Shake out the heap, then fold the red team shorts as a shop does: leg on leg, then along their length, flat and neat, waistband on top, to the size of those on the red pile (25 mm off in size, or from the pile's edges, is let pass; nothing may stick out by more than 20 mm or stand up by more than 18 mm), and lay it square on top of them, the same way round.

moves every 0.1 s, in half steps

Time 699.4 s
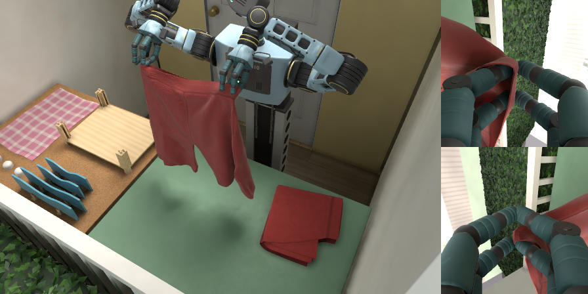C547 R424665502458557430529582550000t519497631i519506632m481508630r481493629e407675591 L495665460458558430470418450000t519508629i519494629m481493629r481507629e582663470

hold
hold
hold
hold
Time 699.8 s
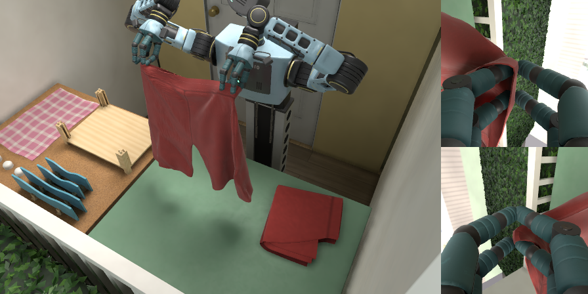C547 R424665503458557429529582549000t519497631i519506632m481508630r481493629e407675591 L495665460458558430470418451000t519508629i519494629m481493629r481507629e582663470

hold
hold
hold
hold
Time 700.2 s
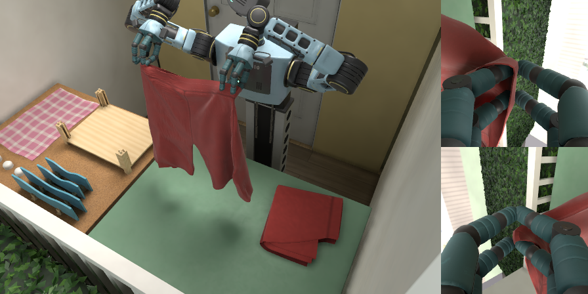C547 R424665503458557429529582549000t519497631i519506632m481508630r481493629e407675591 L495665460458558430470418451000t519508629i519494629m481493629r481507629e582663470

hold
hold
hold
hold
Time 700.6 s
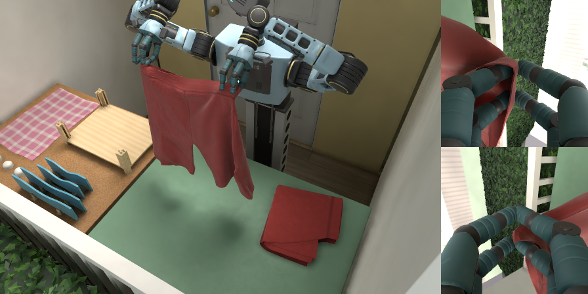C547 R424665503458557430529582549000t519497631i519506632m481508630r481493629e407675591 L495665460458558430470418451000t519508629i519494629m481493629r481507629e582663470

hold
hold
hold
hold
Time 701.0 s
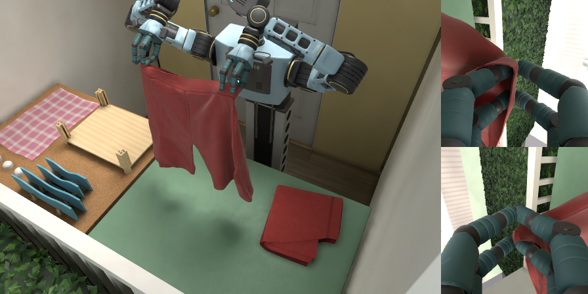C547 R424665503458557429529582549000t519497631i519506632m481508630r481493629e407675591 L495665460458558430470418451000t519508629i519494629m481493629r481507629e582663470

hold
hold
hold
hold
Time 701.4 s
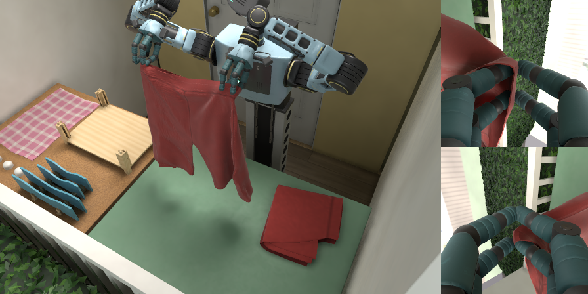C547 R424665503458557429529582549000t519497631i519506632m481508630r481493629e407675591 L495665460458558430470418451000t519508629i519494629m481493629r481507629e582663470

hold
hold
hold
hold
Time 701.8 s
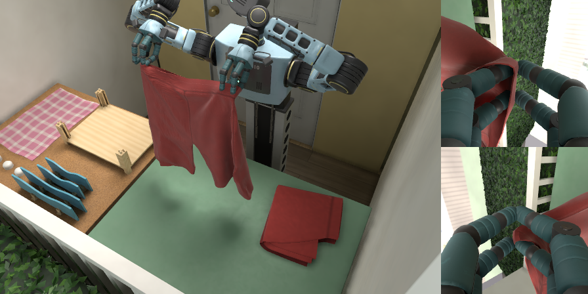C547 R424665503458557429529582549000t519497631i519506632m481508630r481493629e407675591 L495665460458558430470418451000t519508629i519494629m481493629r481507629e582663470

hold
hold
hold
hold
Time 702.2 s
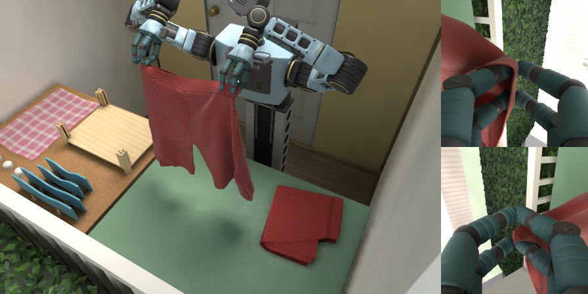C547 R424665503458557429529582549000t519497631i519506632m481508630r481493629e407675591 L495665460458558430470418451000t519508629i519494629m481493629r481507629e582663470

hold
hold
hold
hold
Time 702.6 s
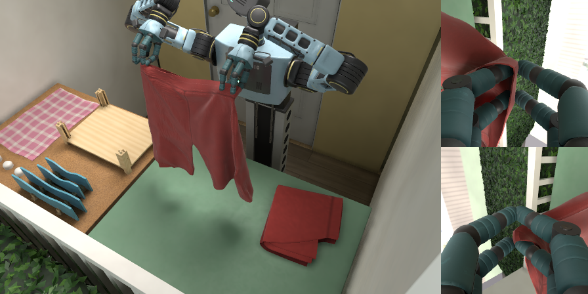C547 R424665503458557429529582549000t519497631i519506632m481508630r481493629e407675591 L495665460458558430470418451000t519508629i519494629m481493629r481507629e582663470

hold
hold
hold
hold
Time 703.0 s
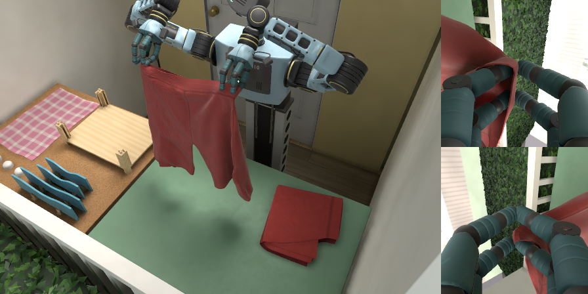C547 R424665503458557429529582549000t519497631i519506632m481508630r481493629e407675591 L495665460458558430470418451000t519508629i519494629m481493629r481507629e582663470

hold
hold
hold
hold
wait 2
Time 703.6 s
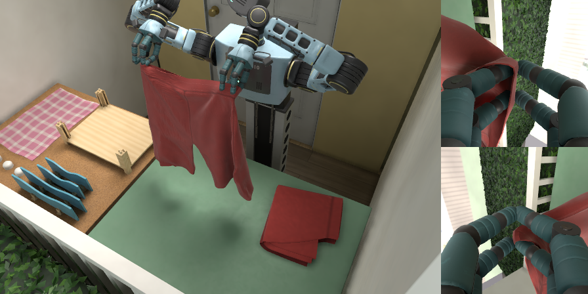C547 R424665503458557429529582549000t519497631i519506632m481508630r481493629e407675591 L495665460458558430470418451000t519508629i519494629m481493629r481507629e582663470

hold
hold
hold
hold
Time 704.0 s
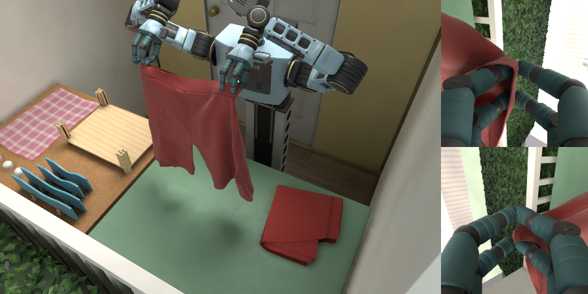C547 R424665503458557429529582549000t519497631i519506632m481508630r481493629e407675591 L495665460458558430470418451000t519508629i519494629m481493629r481507629e582663470

hold
hold
hold
hold
hold
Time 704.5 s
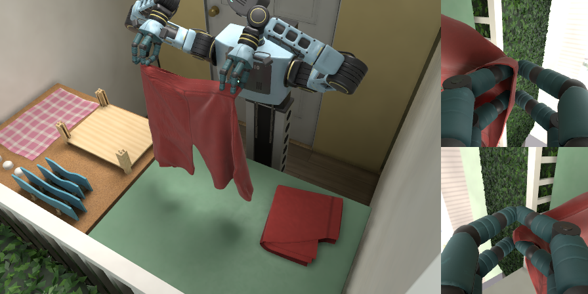C547 R424665503458557429529582549000t519497631i519506632m481508630r481493629e407675591 L495665460458558430470418451000t519508629i519494629m481493629r481507629e582663470

hold
hold
hold
hold
hold
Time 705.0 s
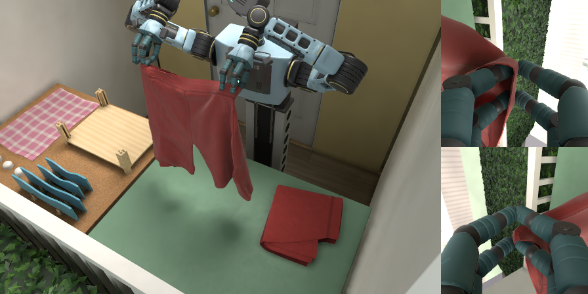C547 R424665503458557429529582549000t519497631i519506632m481508630r481493629e407675591 L495665460458558430470418451000t519508629i519494629m481493629r481507629e582663470

B496500500
B483501500
B467501500
B455502500
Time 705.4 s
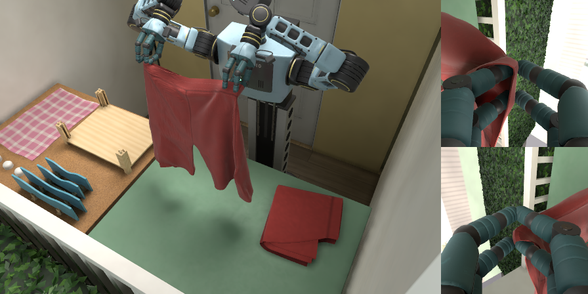C547 R427666508458558430529582550000t519497631i519506632m481508630r481493629e410675596 L499666466458558430470419450000t519508629i519494629m481493629r481507629e586663475

B452502500
B458501500
B473500500
hold
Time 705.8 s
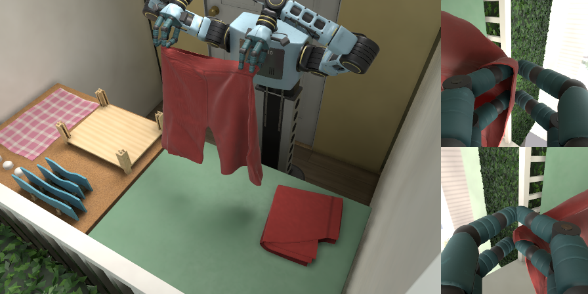C547 R438663526457556429528583549000t519497631i519506632m481508630r481493629e419675610 L510664483457557429471418451000t519508629i519494629m481493629r481507629e595663489

hold
hold
hold
hold
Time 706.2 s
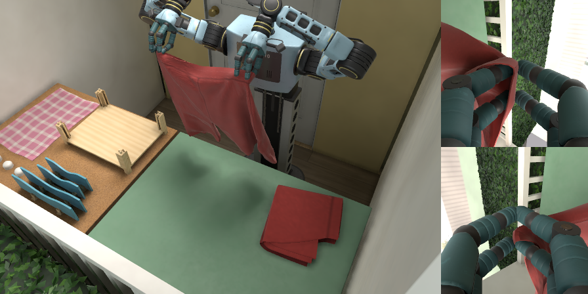C547 R435665521458558430529582550000t519497631i519506632m481508630r481493629e419675610 L507665478458558430470419450000t519508629i519494629m481493629r481507629e594663489

hold
hold
hold
hold
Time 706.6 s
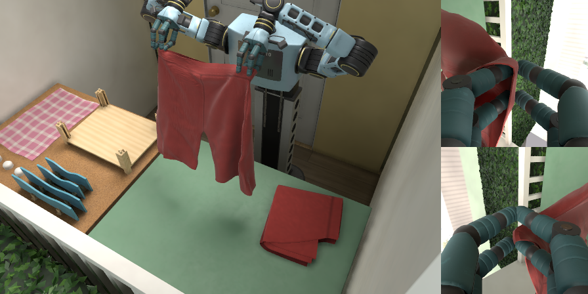C547 R436665522458557429529582549000t519497631i519506632m481508630r481493629e419675610 L508665480458558430470418451000t519508629i519494629m481493629r481507629e595663489

R501500499
hold
hold
hold
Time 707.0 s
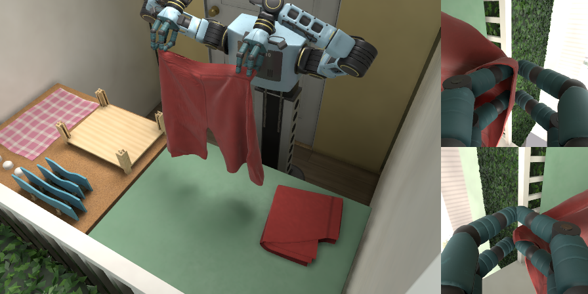C547 R436665523458557429529582549000t519497631i519506632m481508630r481493629e419675610 L508665480458557430471418451000t519508629i519494629m481493629r481507629e595663489

hold
hold
hold
hold
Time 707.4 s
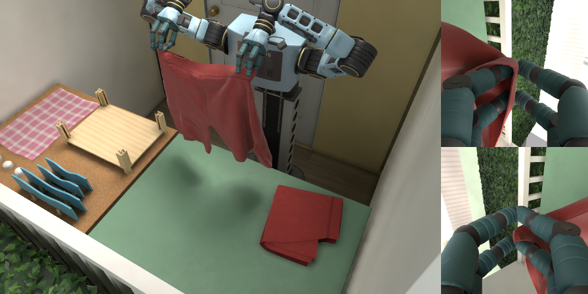C547 R436665522458557430529582549000t519497631i519506632m481508630r481493629e419675610 L507665480458558430470418451000t519508629i519494629m481493629r481507629e595663489

hold
hold
hold
hold
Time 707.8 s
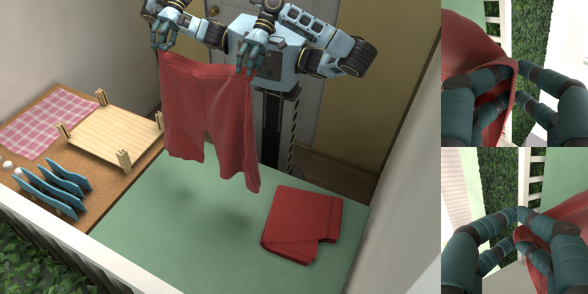C547 R436665522458557429529582549000t519497631i519506632m481508630r481493629e419675610 L508665480458558430470418451000t519508629i519494629m481493629r481507629e595663489

hold
hold
hold
hold
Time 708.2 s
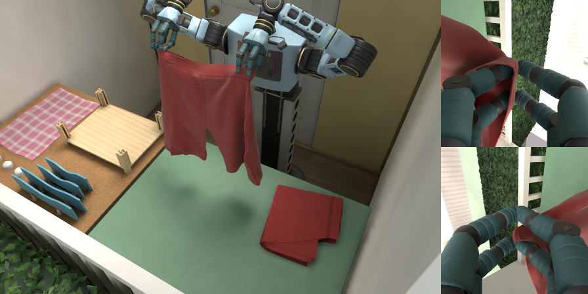C547 R436665522458557430529582549000t519497631i519506632m481508630r481493629e419675610 L508665480458558430470418451000t519508629i519494629m481493629r481507629e595663489

hold
hold
hold
hold
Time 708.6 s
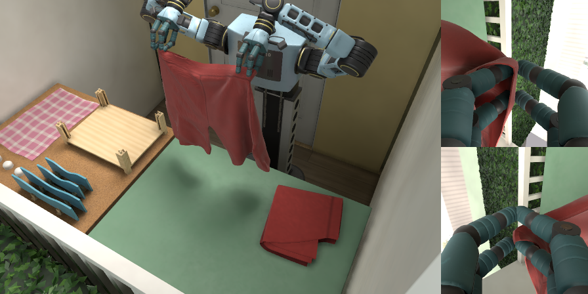C547 R436665522458557429529582549000t519497631i519506632m481508630r481493629e419675610 L508665480458558430470418451000t519508629i519494629m481493629r481507629e595663489

hold
hold
hold
hold
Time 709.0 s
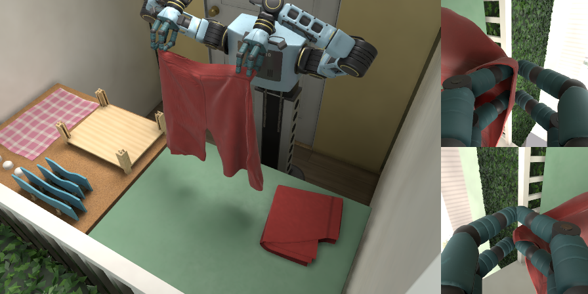C547 R436665522458557430529582549000t519497631i519506632m481508630r481493629e419675610 L508665480458558430470418451000t519508629i519494629m481493629r481507629e595663489

hold
hold
hold
hold
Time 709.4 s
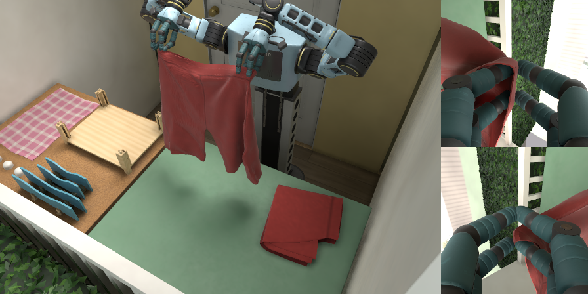C547 R436665522458557430529582549000t519497631i519506632m481508630r481493629e419675610 L508665480458558430470418451000t519508629i519494629m481493629r481507629e595663489

hold
hold
hold
hold
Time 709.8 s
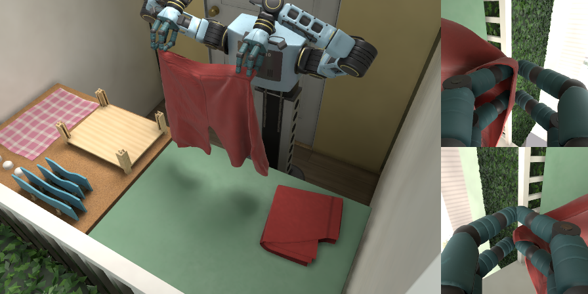C547 R436665522458557429529582549000t519497631i519506632m481508630r481493629e419675610 L508665480458558430470418451000t519508629i519494629m481493629r481507629e595663489

hold
hold
hold
hold
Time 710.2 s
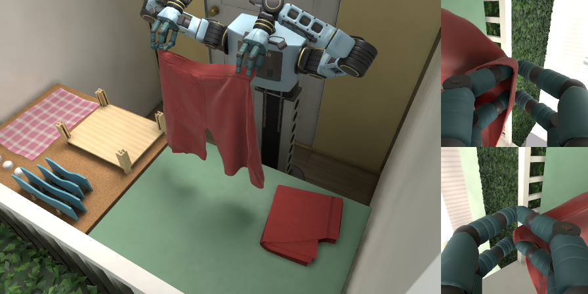C547 R436665522458557430529582549000t519497631i519506632m481508630r481493629e419675610 L508665480458558430470418451000t519508629i519494629m481493629r481507629e595663489

hold
hold
hold
hold
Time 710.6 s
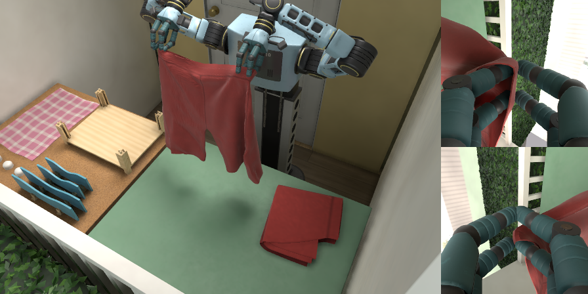C547 R436665522458557429529582549000t519497631i519506632m481508630r481493629e419675610 L508665480458558430470418451000t519508629i519494629m481493629r481507629e595663489

hold
hold
hold
hold
